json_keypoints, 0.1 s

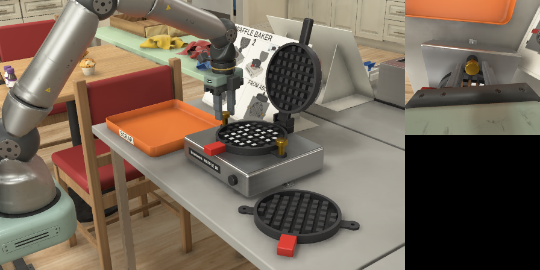R 590 -74 113, 0 0 -100, 98 20 0, 39. Camera -157 -1135 607, 49 78 -40, 83 -55 -4
{"arm": {"points": [589.8, -73.9, 232.8, 561.1, -80.0, 112.7, 619.3, -68.1, 112.9]}}

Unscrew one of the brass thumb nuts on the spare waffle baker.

{"arm": {"points": [589.9, -74.5, 232.3, 561.2, -66.7, 112.4, 618.7, -81.5, 112.3]}}
